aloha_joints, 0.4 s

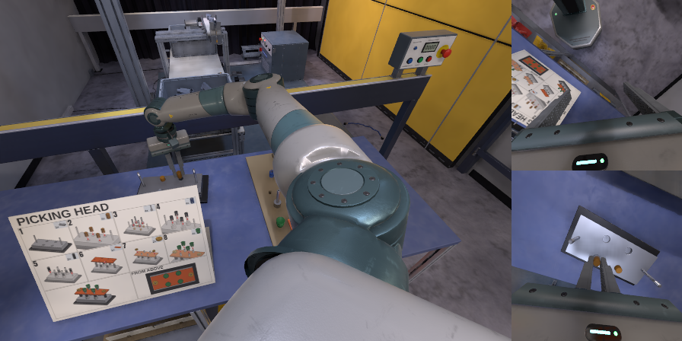R joints 73 56 -89 75 -96 75 -123, 647 -501 79, 0 0 -100, 61 79 0, 17. L joints 85 35 -63 120 -81 113 -94, 498 155 367, 0 0 -100, 0 100 0, 128. Torso joints 810. Base. Head -62 45. Camera 94 -74 718, 33 -63 -70, -89 -46 0
[1.492, 0.608, -1.100, 2.089, -1.412, 1.972, -1.645, 1.00, 1.278, 0.981, -1.551, 1.309, -1.675, 1.307, -2.145, 0.13, 0.810, 0.000, 0.000, 0.000, -1.089, 0.778]

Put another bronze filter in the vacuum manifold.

[1.492, 0.608, -1.100, 2.089, -1.412, 1.972, -1.645, 1.00, 1.269, 0.980, -1.552, 1.304, -1.677, 1.297, -2.148, 0.00, 0.810, 0.000, 0.000, 0.000, -1.088, 0.779]
